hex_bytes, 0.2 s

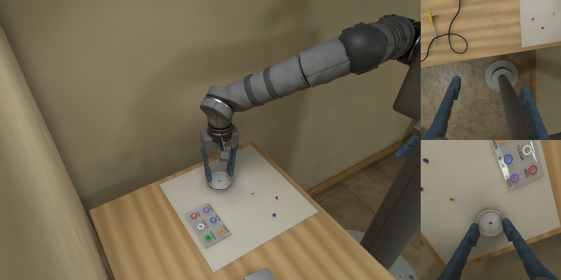R 15 728 670, 0 100 0, -96 0 -28, 50. L 429 506 448, 0 100 0, -21 0 98, 124. Camera 778, -1 66 75, 100 2 0

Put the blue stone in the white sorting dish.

8A287467180080080098F800800800800800800000
